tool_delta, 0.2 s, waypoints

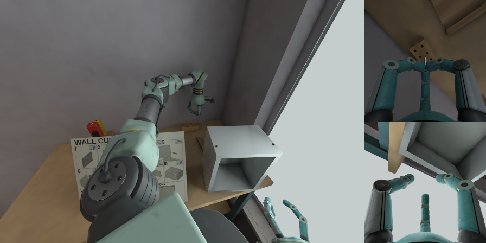R 330 494 174, 14 -5 99, 0 -100 -5, 50, tips 0 -33 147, 28 16 147, -28 16 146. L 90 432 674, -1 100 2, 17 2 -99, 2, tips 0 10 131, 7 -4 131, -8 -4 131. Base. Head 57 36. Camera 1378, 0 59 81, 100 0 0

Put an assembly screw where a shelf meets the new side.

R500500500500500500501t500500500i500500500m500501500 L535551446504500510498t500497497i495503497m505503497 B500500500 E499500
